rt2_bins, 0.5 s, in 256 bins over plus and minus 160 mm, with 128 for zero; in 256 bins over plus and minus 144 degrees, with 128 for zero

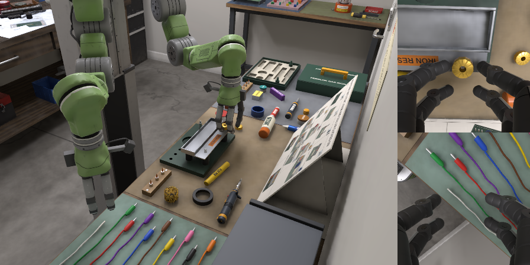R 320 -480 993, 0 0 -100, 75 -66 0, 56, tips 18 -36 147, 18 36 147, -18 36 147, -18 -36 146. L 418 12 940, 4 -1 -100, -2 100 -1, 33, tips 19 24 147, 18 -25 147, -18 -21 146, -18 21 146. Base. Camera 792 -871 1551, -40 73 -56, 87 49 1

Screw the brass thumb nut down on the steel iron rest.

0 128 128 128 128 128 128 143 128 128 128 128 128 128 128 128 128 128 128 128 128 128 133 128 128 128 186 128 128 128 128 128 128 128 127 128 128 128 128 128 128 128
